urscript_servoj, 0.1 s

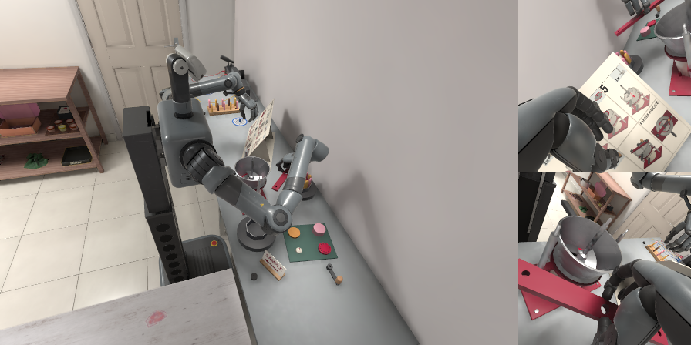R joints 43 52 -33 111 104 -91 -59, 471 -107 208, 0 1 -100, -47 88 1, 10, tips 17 29 107, 26 68 108, 6 45 63, -14 43 56. L joints -21 66 29 134 91 -75 -17, 418 340 246, 0 0 -100, -72 70 0, 22, tips 17 -28 123, 25 -66 125, 6 -66 124, -14 -66 121. Torso joints 742. Base. Camera -8 -861 1023, 30 67 -68, 94 -34 8
servoj([0.7460, 0.9012, -0.5694, 1.9457, 1.8163, -1.5917, -1.0257]) # right
rq_move(227) # right
set_thumb([0.017, 0.029, 0.107]) # right
set_index([0.026, 0.068, 0.108]) # right
set_middle([0.006, 0.045, 0.063]) # right
set_ring([-0.014, 0.043, 0.056]) # right
servoj([-0.3590, 1.1605, 0.5137, 2.3460, 1.5899, -1.3077, -0.2938]) # left
rq_move(198) # left
set_thumb([0.017, -0.028, 0.123]) # left
set_index([0.025, -0.066, 0.125]) # left
set_middle([0.006, -0.066, 0.124]) # left
set_ring([-0.014, -0.066, 0.121]) # left
set_torso([0.742])
set_base([0.000, 0.000, 0.0000])

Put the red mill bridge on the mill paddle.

servoj([0.8151, 0.8682, -0.5680, 1.9678, 1.8948, -1.6903, -1.0558]) # right
rq_move(255) # right
set_thumb([0.018, 0.037, 0.104]) # right
set_index([0.025, 0.060, 0.105]) # right
set_middle([0.006, 0.045, 0.064]) # right
set_ring([-0.013, 0.042, 0.057]) # right
servoj([-0.3600, 1.1597, 0.5149, 2.3466, 1.5900, -1.3079, -0.2943]) # left
set_index([0.026, -0.066, 0.125]) # left
set_base([0.000, 0.000, -0.0003])
